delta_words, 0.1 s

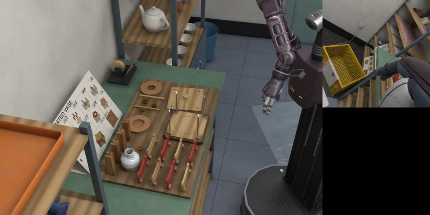R 414 1154 1279, 0 100 0, -63 0 -78, 81, tips 13 -11 103, 20 89 104, 5 90 105, -8 33 56, -18 33 50. Base. Camera 1468, -3 67 74, 100 4 0

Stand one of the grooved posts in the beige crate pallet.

R left 3 down 1 away 1 tipaway 0t500500500i500500500m500500500r500501500l500500500 B551476570
